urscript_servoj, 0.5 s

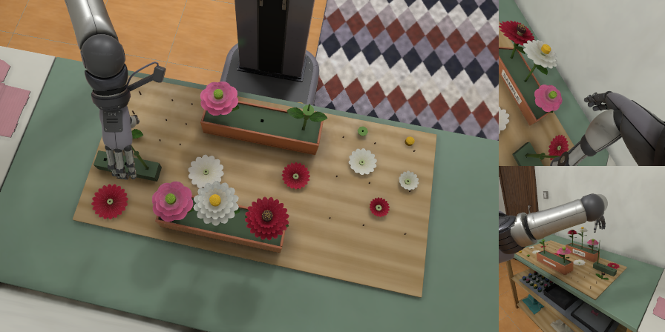R joints 116 42 68 80 -87 -56 28, 631 -160 1051, -1 0 -100, 98 20 -1, 81, tips 13 -18 99, 18 97 100, 3 97 101, -10 97 98. Torso joints 766. Base. Camera 887 141 1859, -31 -8 -95, -21 98 -1
servoj([2.0227, 0.7381, 1.1798, 1.4044, -1.5208, -0.9687, 0.4858])
rq_move(0)
set_thumb([0.013, -0.018, 0.099])
set_index([0.018, 0.097, 0.100])
set_middle([0.003, 0.097, 0.101])
set_ring([-0.010, 0.097, 0.098])
set_torso([0.766])
set_base([0.000, 0.000, 0.0000])

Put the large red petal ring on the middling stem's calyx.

servoj([1.8671, 0.6512, 1.0423, 1.0918, -1.6090, -0.8492, 0.6927])
set_middle([0.003, 0.097, 0.102])
set_ring([-0.010, 0.098, 0.098])
set_base([0.000, 0.000, 0.0002])
